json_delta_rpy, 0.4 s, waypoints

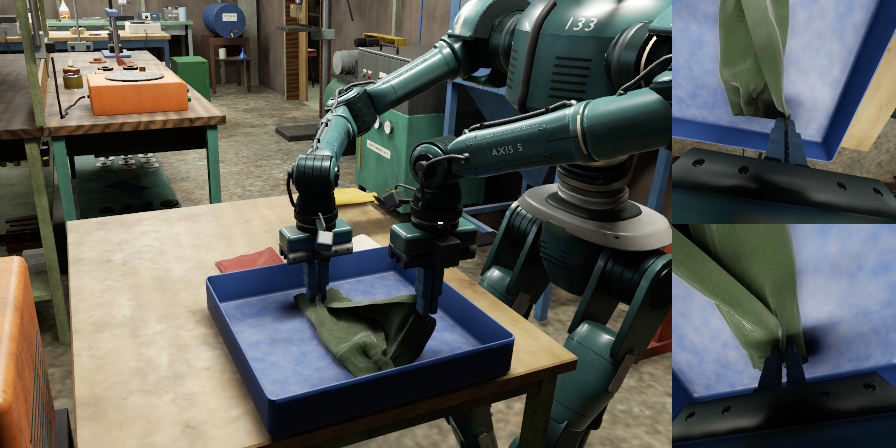R 504 -61 32, -1 -1 -100, 100 -6 -1, 7. L 427 143 95, 1 0 -100, -100 9 -1, 2. Base. Camera 891 757 518, -43 -83 -37, -89 45 2

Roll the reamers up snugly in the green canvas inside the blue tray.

{"right": {"position": {"x": 0.1, "y": -0.1, "z": 1.0}, "rotation": {"roll": -0.1, "pitch": -0.3, "yaw": -0.2}, "grip": 0.08}, "left": {"position": {"x": 0.4, "y": 0.0, "z": 0.6}, "grip": 0.04}, "base": {"forward": -0.3, "left": -0.9, "turn_left": 0.1}}
